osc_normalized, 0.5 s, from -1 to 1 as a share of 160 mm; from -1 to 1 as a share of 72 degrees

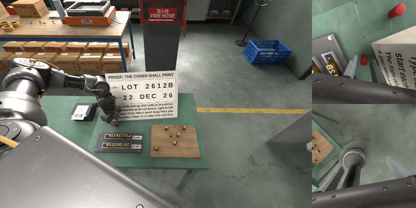R 441 -317 396, 0 0 -100, 0 -100 0, 110. L 404 468 29, 0 0 -100, 100 -6 0, 34. Base. Head 28 50. Camera 118 36 743, 57 30 -77, 47 -88 0

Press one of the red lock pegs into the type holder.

[0.000, 0.000, 0.000, 0.000, 0.000, 0.000, -1.00, -0.004, -0.002, -0.047, 0.000, 0.002, -0.001, 0.84, 0.000, 0.000, 0.000, 0.000, 0.000]
